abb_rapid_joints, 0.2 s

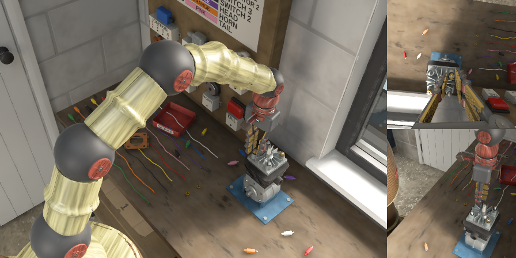R joints 30 26 28 76 1 51 -9, 598 -325 260, 1 1 -100, 37 93 1, 20. Torso joints 334. Base. Camera -320 -410 1306, 65 21 -73, 32 -95 2
MoveAbsJ [30.2,25.5,27.5,75.9,0.8,50.7,-8.7], vmax, fine, tool0;
g_MoveTo 20.3;
Set_torso [334.1];
Set_base [0.0,0.0,0.0];

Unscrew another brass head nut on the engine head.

MoveAbsJ [30.1,25.4,27.5,76.1,0.7,50.4,19.9], vmax, fine, tool0;
Set_base [0.1,0.0,0.0];
